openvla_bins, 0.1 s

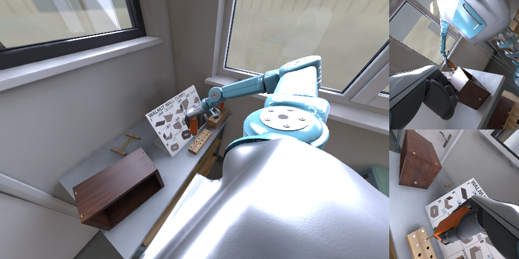R -7 -20 712, -3 69 73, -99 -12 7, 37, tips 14 18 128, 22 70 129, 4 70 131. L -508 305 244, 12 40 91, -75 64 -18, 0, tips 21 -44 81, 17 -48 124, 6 -43 74. Base. Head -57 46. Camera 1476, 0 -70 -71

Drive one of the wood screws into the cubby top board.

128 125 125 128 128 128 57 128 128 128 128 128 128 128 128 128 128 128 128 128 128 128 0 128 128 128 128 128 128 128 128 128 128 128 128 128 128
